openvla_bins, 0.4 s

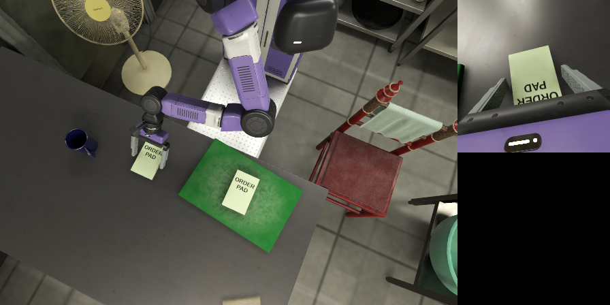R -308 23 1063, -26 74 62, -91 -40 9, 110. Camera 1928, 1 -24 -97

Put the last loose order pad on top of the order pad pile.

128 128 128 128 128 128 184
